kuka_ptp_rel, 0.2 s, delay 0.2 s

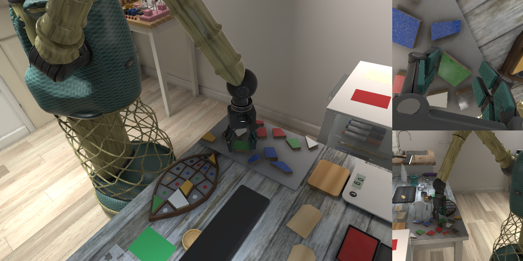R joints 137 4 7 107 -16 -31 81, 723 -189 49, 1 0 -100, -90 -43 0, 66. Torso joints 531. Camera 868 -811 668, -34 68 -65, 93 36 -10

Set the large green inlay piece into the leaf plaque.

PTP_REL {A1 -0.60, A2 -0.16, A3 -0.15, A4 0.04, A5 0.03, A6 0.74, A7 -0.02}
